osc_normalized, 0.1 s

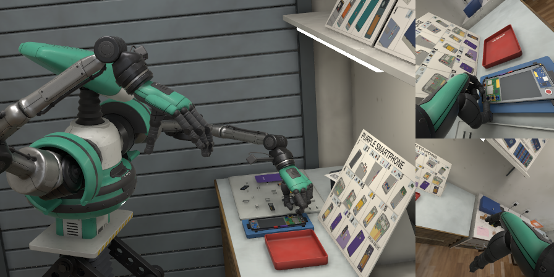R 415 -413 1301, 0 0 -100, 100 0 0, 96, tips 15 -12 123, 21 106 124, 4 106 125, -13 107 122, -28 104 102. L 526 285 880, 1 0 -100, -67 74 -1, 11, tips 18 -28 107, 18 -65 108, 6 -43 74, -10 -40 66, -21 -39 60. Base. Camera 797 -1554 1650, -26 93 -27, 96 25 -9

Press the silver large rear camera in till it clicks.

[0.000, 0.000, 0.000, 0.000, 0.000, 0.000, -1.00, 0.000, 0.000, 0.000, 0.000, 0.000, 0.000, 0.000, 0.000, 0.000, 0.000, 0.000, 0.000, 0.000, 0.000, 0.000, 0.000, 0.000, -0.009, 0.004, 0.006, -0.107, 0.77, 0.000, 0.000, 0.000, 0.000, 0.000, 0.000, 0.000, 0.000, 0.000, 0.000, 0.000, 0.000, 0.000, 0.000, 0.000, 0.000, 0.000, 0.000]
